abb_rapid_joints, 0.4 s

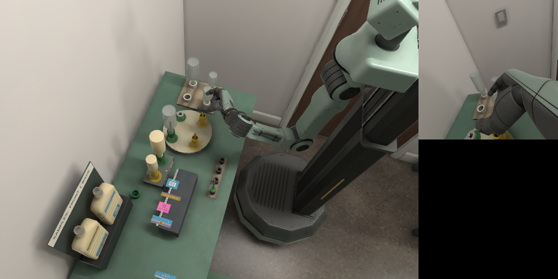R joints -25 -2 131 -61 -98 117, 540 -20 189, 81 -14 -57, -17 -99 0, 43, tips 20 14 149, 20 98 150, 8 53 90, -14 49 80. Torso joints 574. Base. Camera 375 775 1361, 7 -46 -88, -97 -25 5
MoveAbsJ [-25.3,-1.8,130.6,-61.1,-98.0,117.4], vmax, fine, tool0;
g_MoveTo 42.9;
Set_thumb [19.9,13.5,148.8];
Set_index [19.6,98.5,149.9];
Set_middle [7.8,52.7,89.6];
Set_ring [-13.6,48.6,79.9];
Set_torso [574.0];
Set_base [0.0,0.0,0.0];

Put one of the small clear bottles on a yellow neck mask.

MoveAbsJ [-19.3,-6.1,127.5,-63.2,-98.6,125.8], vmax, fine, tool0;
Set_thumb [19.9,13.6,148.8];
Set_index [19.6,98.6,149.9];
Set_middle [7.8,52.7,89.7];
Set_ring [-13.6,48.6,80.0];
Set_base [0.1,0.0,0.0];
